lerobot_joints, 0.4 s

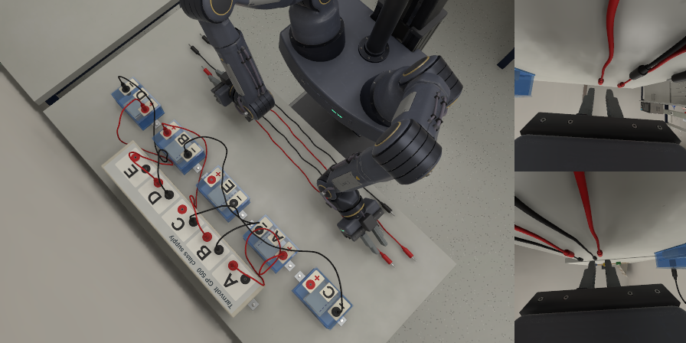R joints -4 61 10 118 -80 89 1, 348 -278 39, -3 -87 -50, 100 -3 -1, 17. L joints 0 53 -9 121 -95 73 -6, 368 396 41, 2 87 -50, -100 2 0, 21. Torso joints 514. Base. Camera 690 268 1131, -20 -21 -96, -73 68 0
{"right_j1.pos": -4.2, "right_j2.pos": 61.3, "right_j3.pos": 10.2, "right_j4.pos": 118.4, "right_j5.pos": -79.6, "right_j6.pos": 89.0, "right_j7.pos": 1.3, "right_grip.pos": 15, "left_j1.pos": 0.0, "left_j2.pos": 53.0, "left_j3.pos": -8.5, "left_j4.pos": 121.0, "left_j5.pos": -94.7, "left_j6.pos": 72.7, "left_j7.pos": -5.9, "left_grip.pos": 19, "t1.pos": 513.8, "forward.pos": 0.0, "left.pos": 0.0, "turn_left.pos": 0.0}

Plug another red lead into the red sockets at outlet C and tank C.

{"right_j1.pos": -0.9, "right_j2.pos": 61.5, "right_j3.pos": 6.7, "right_j4.pos": 119.3, "right_j5.pos": -84.5, "right_j6.pos": 85.9, "right_j7.pos": 1.6, "right_grip.pos": 15, "left_j1.pos": 3.7, "left_j2.pos": 54.2, "left_j3.pos": -11.6, "left_j4.pos": 119.6, "left_j5.pos": -100.4, "left_j6.pos": 69.5, "left_j7.pos": -5.3, "left_grip.pos": 19, "t1.pos": 513.8, "forward.pos": 0.0, "left.pos": 0.2, "turn_left.pos": 0.0}
